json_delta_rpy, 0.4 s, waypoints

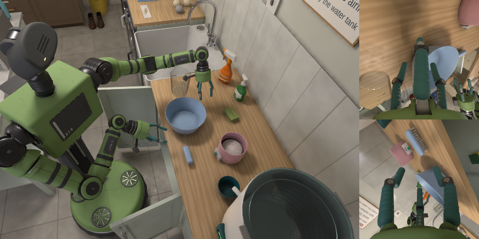R 371 221 1019, 74 43 -52, -43 -30 -85, 67. L 421 565 1016, 32 -30 -90, 80 -42 43, 67. Camera 684 -251 1969, -25 52 -82, 87 49 4

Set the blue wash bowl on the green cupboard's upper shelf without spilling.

{"right": {"position": {"x": 0.0, "y": 0.1, "z": 0.2}}, "left": {"position": {"x": -19.1, "y": -34.8, "z": -43.6}, "rotation": {"roll": -2.2, "pitch": 2.8, "yaw": -2.1}}}
